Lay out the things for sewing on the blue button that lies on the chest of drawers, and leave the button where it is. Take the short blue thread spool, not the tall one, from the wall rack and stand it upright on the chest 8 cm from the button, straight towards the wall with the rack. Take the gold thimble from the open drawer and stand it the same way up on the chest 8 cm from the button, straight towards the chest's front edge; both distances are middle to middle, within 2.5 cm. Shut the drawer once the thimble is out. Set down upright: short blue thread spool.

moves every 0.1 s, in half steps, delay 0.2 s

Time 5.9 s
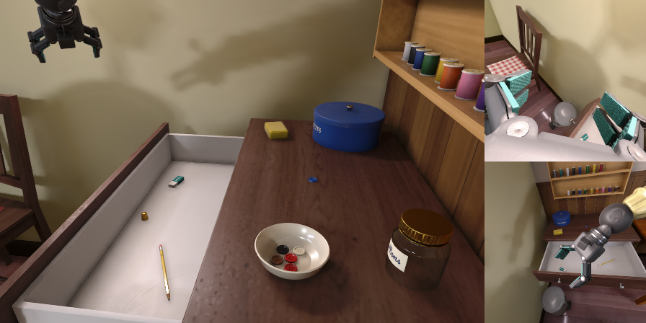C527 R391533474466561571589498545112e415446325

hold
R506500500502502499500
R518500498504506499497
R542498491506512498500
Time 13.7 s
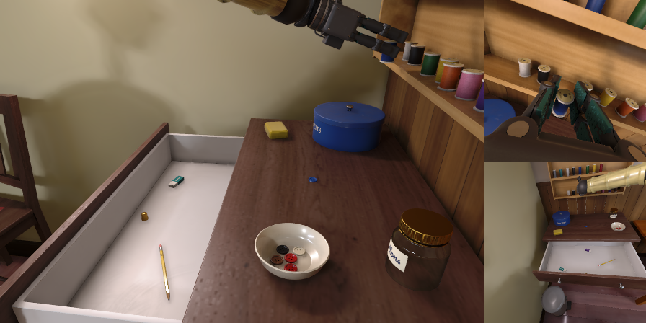C527 R577524436594534497497499400027e438481356

hold
R498498501
hold
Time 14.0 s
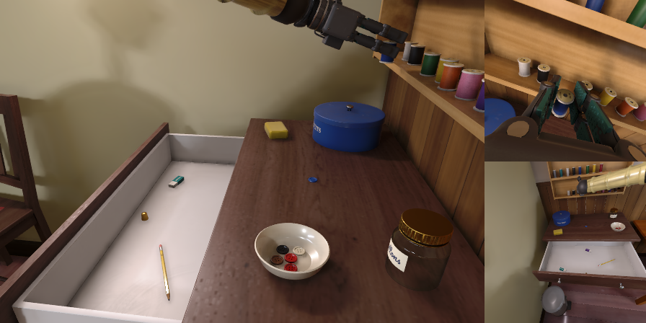C527 R578524436594534497497499400027e438480356

R497504499
R494514496
R488530491500496500500
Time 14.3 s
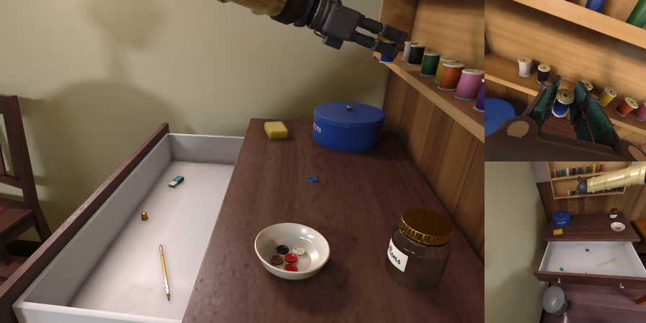C527 R577524436594534497497500400027e438480356

R483550487500494500500
R476570481500492500500e505498468
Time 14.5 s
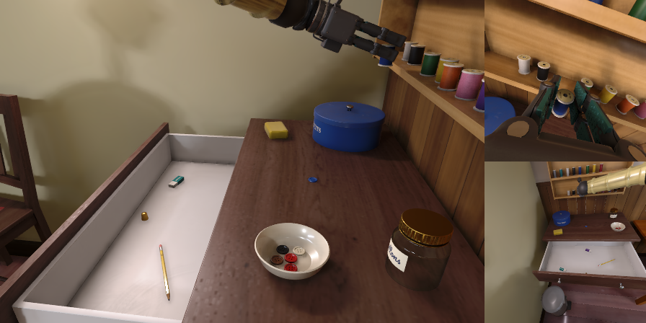C527 R577526436594534497497499400027e438480355

R475586477501492502500e506502464
R472592476501490502500
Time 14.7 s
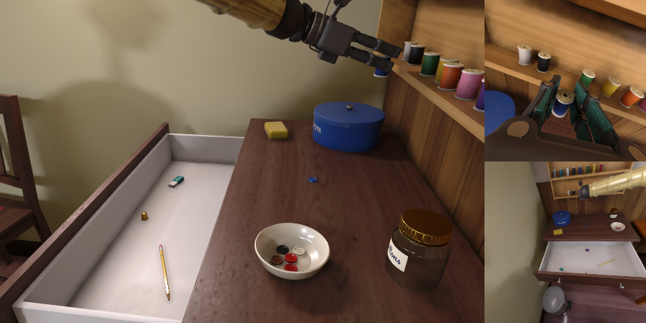C527 R574533434594534500500500400027e439480352

R470592475500490500500
R471592474500490500500
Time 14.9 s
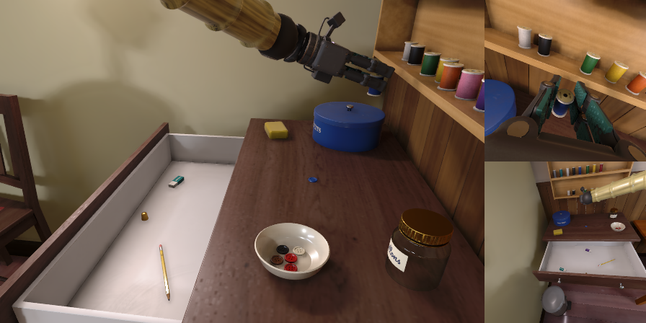C527 R571543431594534503503500400027e440480348

R473590478501492502500
R477588483501494502500
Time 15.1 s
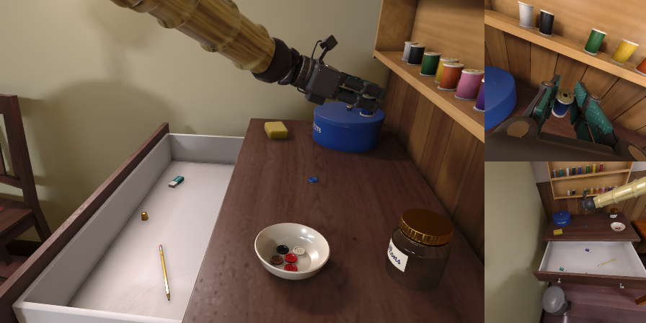C527 R568553428594534507507500400027e441482343

R482584485500496500500
R485586488
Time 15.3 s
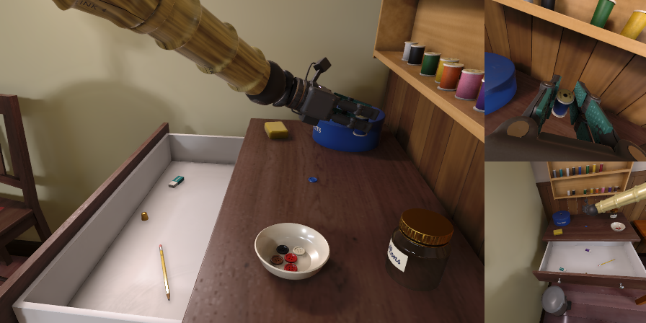C527 R565563426593534510510500401027e443485339

R488582490
R489576493e513536506
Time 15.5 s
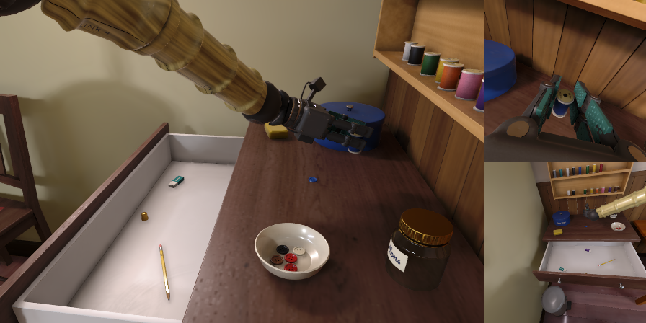C527 R564570425593535511511500401027e445489337

R492562495e510530509
R495544498
